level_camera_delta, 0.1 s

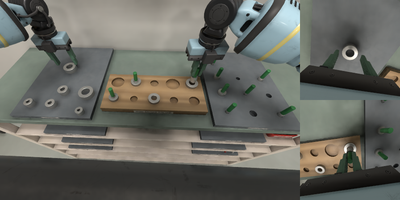R 175 340 356, 0 100 2, 100 0 5, 14. L -368 372 454, 0 100 0, 100 0 6, 66. Base. Head 3 56. Camera 438, 0 83 56, 100 0 0

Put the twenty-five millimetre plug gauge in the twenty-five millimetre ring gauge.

R500501501499500500486 L500508500500500500500 B500500500
